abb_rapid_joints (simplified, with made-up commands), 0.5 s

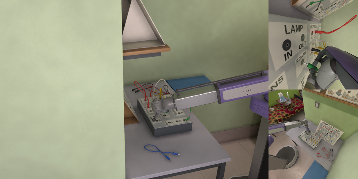R joints 38 75 215 -57 -98 47, 408 -499 898, -79 14 -60, -18 -98 0, 0, tips 18 37 104, 20 57 103, 7 32 70, -8 29 64, -17 31 57. Torso joints 714. Base. Camera 1577 698 1928, -53 -71 -47, -80 60 0
MoveAbsJ [38.4,74.8,214.7,-57.1,-98.2,46.8], v10, fine, tool0;
g_MoveTo 0.0;
Set_thumb [17.9,37.5,104.0];
Set_index [19.7,56.6,103.1];
Set_middle [6.8,32.4,70.3];
Set_ring [-7.8,28.5,64.0];
Set_little [-17.2,31.1,56.5];
Set_torso [713.9];
Set_base [0.0,0.0,0.0];

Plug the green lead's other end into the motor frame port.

MoveAbsJ [38.3,74.3,218.6,-57.0,-98.1,47.3], v40, fine, tool0;
g_MoveTo 0.3;
Set_thumb [20.6,56.2,90.1];
Set_index [22.3,41.3,92.7];
Set_middle [6.7,32.4,71.0];
Set_ring [-8.1,29.1,63.1];
Set_little [-15.9,31.3,57.2];
Set_base [-0.1,0.0,0.0];
